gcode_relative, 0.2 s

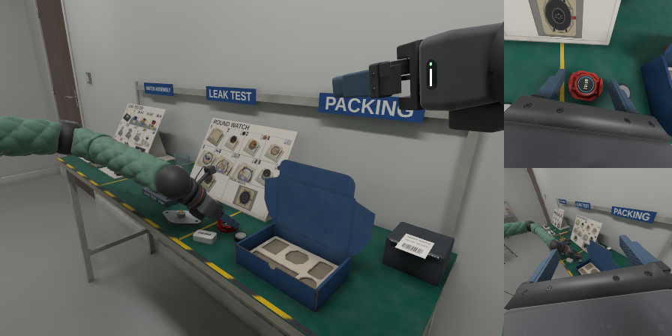R 581 -453 436, 58 81 -11, 81 -56 15, 110. L 761 15 33, 71 -17 -68, -23 -97 0, 80. Base. Camera 255 -556 438, 69 65 -31, 69 -73 1

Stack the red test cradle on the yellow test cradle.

T2 G91 G1 X-0.1 Y-0.1 Z-8.9
